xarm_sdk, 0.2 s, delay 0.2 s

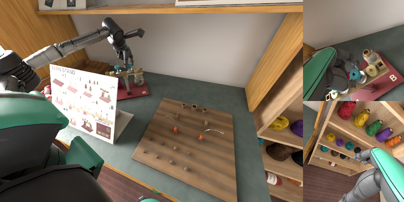R 352 -371 435, 0 1 -100, 100 0 0, 96, tips 15 -12 123, 21 106 124, 4 106 125, -13 107 122, -28 104 102. L 517 538 217, 2 0 -100, -74 -68 -1, 4, tips -1 -34 124, 31 -61 126, 7 -45 70, -10 -42 61, -22 -41 56. Base. Head 37 38. Camera 110 52 510, 56 48 -68, 60 -79 -6
right.set_servo_cartesian([352.1, -371.2, 435.4, -179.9, -0.3, 89.9])
right.set_gripper_position(850)
right.move_thumb(14.9, -12.1, 123.0)
right.move_index(21.1, 105.7, 124.2)
right.move_middle(4.0, 106.4, 125.3)
right.move_ring(-12.5, 106.7, 121.6)
right.move_little(-28.1, 104.4, 102.2)
left.set_servo_cartesian([516.5, 537.6, 217.1, -179.4, -0.8, -47.5])
left.set_gripper_position(33)
left.move_thumb(-1.3, -33.9, 124.2)
left.move_index(30.7, -60.6, 125.7)
left.move_middle(6.5, -44.8, 70.2)
left.move_ring(-9.9, -42.5, 61.3)
left.move_little(-21.7, -41.0, 55.7)
base.move(0.0, 0.0, 0.0)
head.move(37.4, 38.3)

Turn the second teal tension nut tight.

right.set_servo_cartesian([352.2, -370.9, 435.5, -179.9, -0.3, 89.9])
right.move_thumb(14.9, -12.0, 123.1)
right.move_index(21.1, 105.6, 124.2)
right.move_ring(-12.6, 106.7, 121.6)
left.set_servo_cartesian([516.6, 538.0, 216.6, -179.4, -0.8, -47.6])
left.set_gripper_position(165)
left.move_thumb(15.5, -23.9, 124.4)
left.move_index(15.5, -70.8, 125.7)
left.move_middle(6.5, -44.8, 70.3)
left.move_little(-21.0, -41.1, 55.0)
base.move(0.0, 0.1, 0.0)
